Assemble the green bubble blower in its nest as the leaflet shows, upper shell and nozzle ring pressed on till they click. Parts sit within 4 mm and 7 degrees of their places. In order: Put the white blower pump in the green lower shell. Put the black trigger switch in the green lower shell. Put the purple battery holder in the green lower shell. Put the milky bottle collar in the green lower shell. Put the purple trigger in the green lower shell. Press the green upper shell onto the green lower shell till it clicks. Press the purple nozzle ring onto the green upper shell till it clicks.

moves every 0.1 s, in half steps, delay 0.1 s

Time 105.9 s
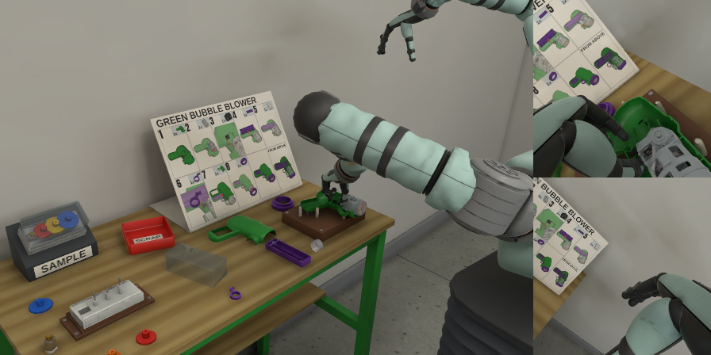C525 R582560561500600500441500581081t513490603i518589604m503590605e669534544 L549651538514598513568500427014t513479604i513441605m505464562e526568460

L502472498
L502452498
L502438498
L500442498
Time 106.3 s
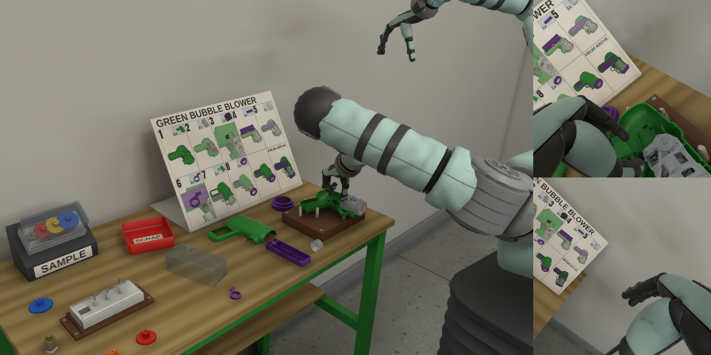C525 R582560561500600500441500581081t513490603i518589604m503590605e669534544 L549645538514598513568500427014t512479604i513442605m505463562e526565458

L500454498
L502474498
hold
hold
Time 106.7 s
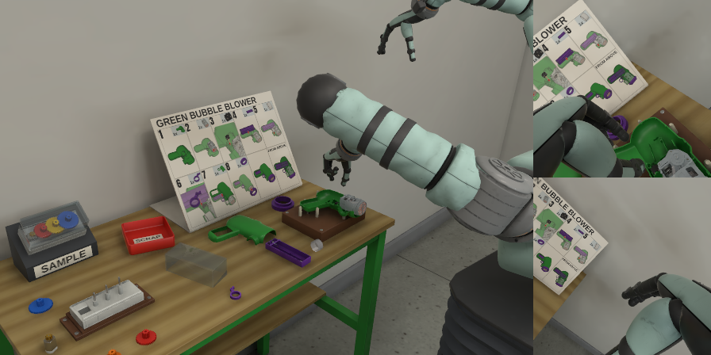C525 R582560561500600500441500581081t513490603i518589604m503590605e669534544 L549636538514598513568500427014t512479604i513442605m505463562e527559456

hold
hold
Lt500503501i500496501m500500504
Lt500513502i500486502m499497518
Lt500523501i502476501m498479536
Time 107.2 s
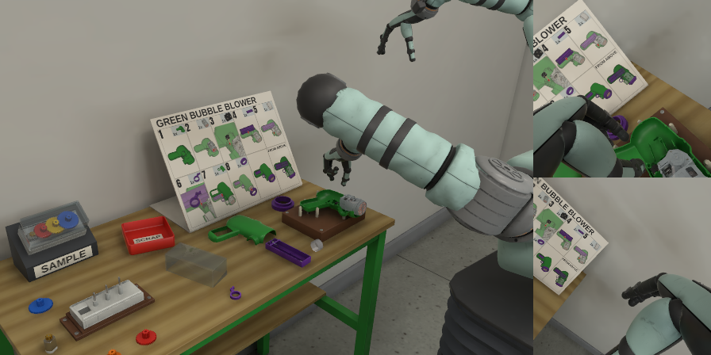C525 R582560561500600500441500581081t513490603i518589604m503590605e669534544 L549636538514598513568500427015t512480604i513441605m505464563e527559456

Lt500526498i503476498m497459536
Lt500520497i505483497m499452523
Lm500470508
Lm501483501
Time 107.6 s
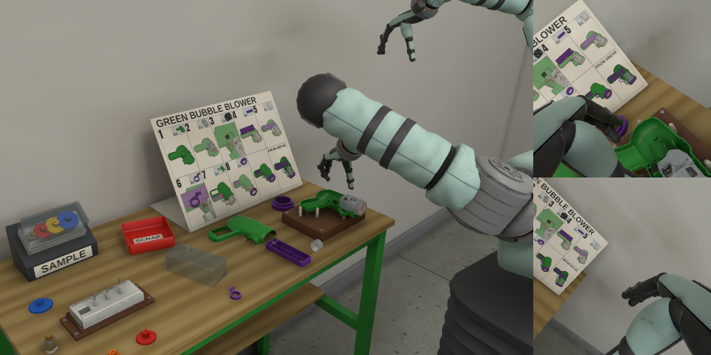C525 R582560561500600500441500581081t513490603i518589604m503590605e669534544 L549636538514598513568500427072t512506604i516415606m503428604e527559456

hold
Lm500495500
hold
L499496496500498500500t500493502i500503501m500502500
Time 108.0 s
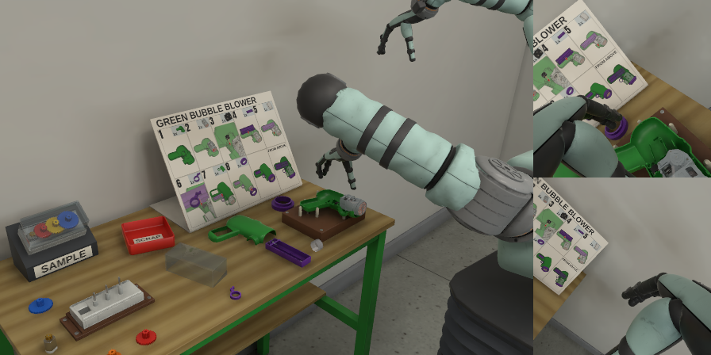C525 R582560561500600500441500581081t513490603i518589604m503590605e669534544 L549636538514598513568500427081t512511603i518411604m503411606e527559456

L489496484498484500500t500487501i500508501m500509499
L475498469496466499500t500484501i500511501m500512500
L465500457494452501500i500512500m500512500
L458500450492444501500t500490500i500511500m500512500
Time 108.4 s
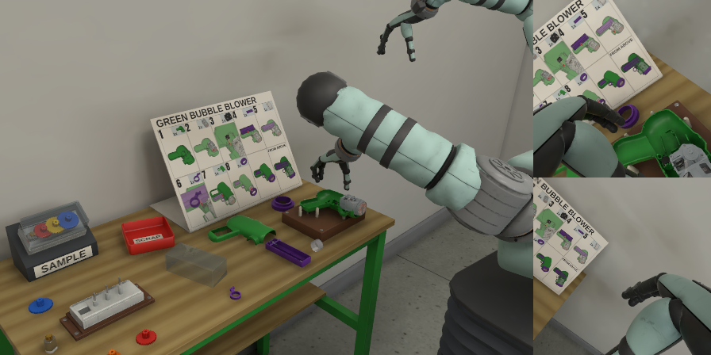C525 R582560561500600500441500581081t513490603i518589604m503590605e669534544 L545636533512598513580498440064t512497605i518421606m503420605e527558454

L455500445492440501500t500488500i500511500m500512500e508482499
L455500443492438501500t500487500i500512500m500512500e508486501
L455500445490436500500t500489500i500512500m500512500
L453502445490436500500t500490500i500512500m500512500
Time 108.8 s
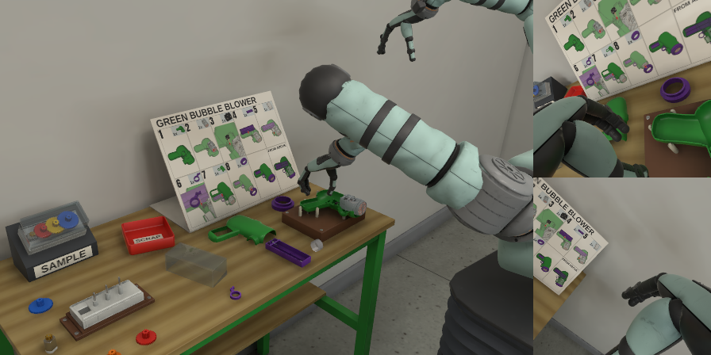C525 R582560561500600500441500581081t513490603i518589604m503590605e669534544 L535637522507599512598496481036t512484605i518435606m503435605e528555453

L453500445490438500500t500490500i500513500m500512500
L453500445490438500500t501498499i500503499m500502499
L453500443489438502500t501495499i500504499m500502499
L453500443489438502500t500497500i500503500m500504500
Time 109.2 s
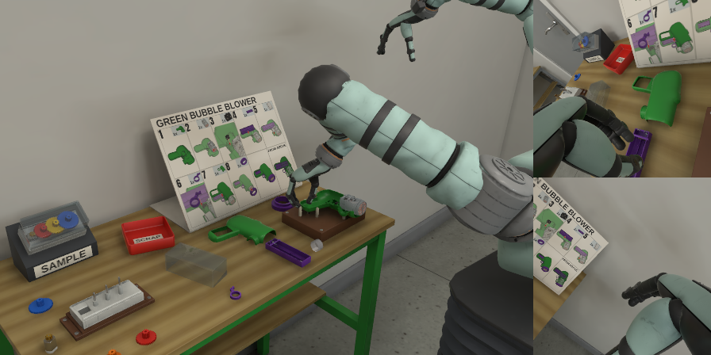C525 R582560561500600500441500581081t513490603i518589604m503590605e669534544 L524638510503600507596495528017t513475604i518446605m503445605e527555452

L453500445492438501500t500498500i500503500m500502500
L456506448492440501500t500497499i500503499m500502500
L466532460492454501500t500500499i500501500
L480554476496472501500t500496499i500502500m500502500
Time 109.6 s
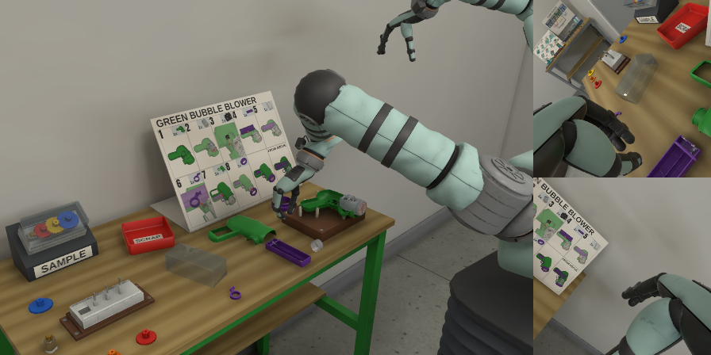C525 R582560560500600500441500581081t513490603i518589604m503590605e669534544 L514640498501600502574499567010t513472604i518450605m503448605e525556450

L492554488498488502500i500502500
L499542496
L502522498500500500500t500503501i500499500m500499500
Lt500500501i500501500m500501500
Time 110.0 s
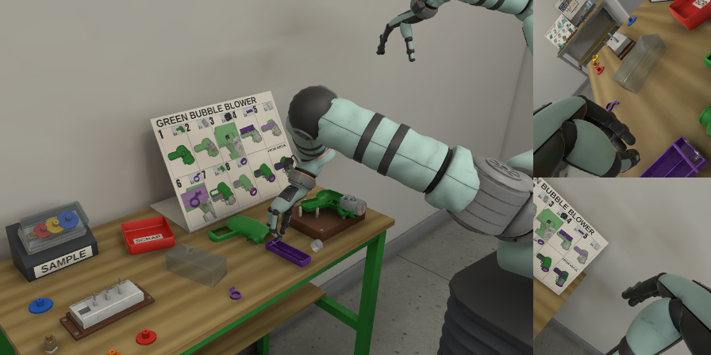C525 R582560561500600500441500581081t513490603i518589604m503590605e669534544 L512651496500600500568500573005t513469603i518452605m503450605e524564453

Lt500502501i500498500
Lt500498500i500501500
Lt500501500i500499500
hold
L497508504m500499500
